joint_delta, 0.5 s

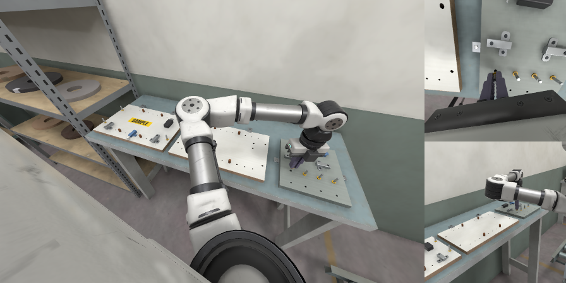R joints -47 102 85 115 77 90 83, 671 -86 39, 0 0 -100, 48 -88 0, 6. Torso joints 578. Base. Head 28 46. Camera 241 38 493, 61 33 -72, 47 -88 0

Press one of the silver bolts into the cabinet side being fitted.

R461505482403491538629494 B500500500
